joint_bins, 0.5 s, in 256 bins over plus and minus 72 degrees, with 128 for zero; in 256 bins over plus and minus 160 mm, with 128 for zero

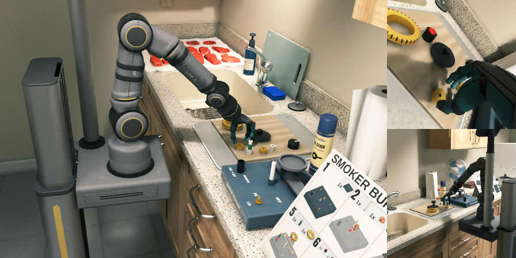R joints -7 -1 -7 136 33 10 -41, 436 34 967, 0 0 -100, 98 18 0, 34, tips 13 17 104, 20 64 105, 6 64 105. Torso joints 565. Base. Camera 7 -1032 1611, 21 86 -47, 97 -22 4

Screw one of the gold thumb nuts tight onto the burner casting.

132 134 132 129 170 123 86 122 128 128 128 128 128 128 128 128 128 128 128 128 128
